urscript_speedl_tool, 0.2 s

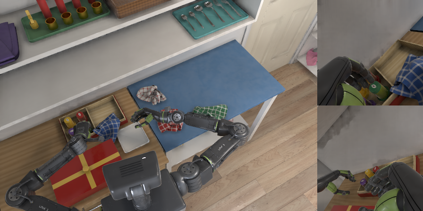R -162 1158 644, -83 24 -50, -52 0 85, 30, tips 15 25 125, 21 69 125, 4 70 125, -12 70 122, -28 72 109. L -414 1224 629, -5 97 25, 19 26 -95, 41, tips 15 -19 124, 21 -75 125, 4 -74 125, -13 -75 122, -27 -77 109. Base. Camera 2206, -3 84 54, 100 4 0

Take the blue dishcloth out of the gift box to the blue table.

speedl(in_tool([0.000, 0.000, 0.000, 0.00, 0.00, 0.00]), a=5) # right
rq_move(175) # right
set_thumb([0.000, 0.000, 0.000]) # right
set_index([0.000, 0.000, 0.000]) # right
set_middle([0.000, 0.000, 0.000]) # right
set_ring([0.000, 0.000, 0.000]) # right
set_little([0.000, 0.000, 0.000]) # right
speedl(in_tool([0.007, -0.019, 0.024, -0.07, 0.07, 0.34]), a=5) # left
rq_move(171) # left
set_thumb([-0.001, -0.024, 0.000]) # left
set_index([0.000, 0.024, 0.000]) # left
set_middle([0.000, 0.025, 0.000]) # left
set_ring([0.000, 0.028, 0.002]) # left
set_little([0.000, 0.026, 0.000]) # left
set_base([0.000, 0.000, 0.00])
